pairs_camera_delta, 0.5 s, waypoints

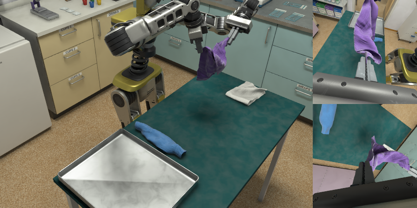R 175 -222 1243, 28 66 69, 5 -73 68, 3. L 334 -288 1422, -50 86 -7, -76 -40 51, 2. Base. Camera 1003, 1 -79 -62

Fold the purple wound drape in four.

R: position x=-3 y=+33 z=+37 rotation rx=+1.9 ry=-3.5 rz=-3.1 grip=+1 | L: position x=+1 y=-38 z=-7 rotation rx=+15.2 ry=+8.2 rz=-9.6 grip=+1 | base forward=+0 left=+0 turn_left=+0.0
